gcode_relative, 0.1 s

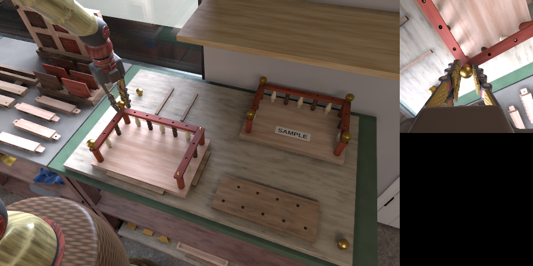R 566 -54 946, 0 0 -100, -73 68 0, 24. Camera -93 -439 1623, 62 11 -77, 11 -99 -5

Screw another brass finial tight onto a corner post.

G91 G1 X0.3 Y-0.4 Z0.9 A0.1 B0.0 C-11.8 S35.5
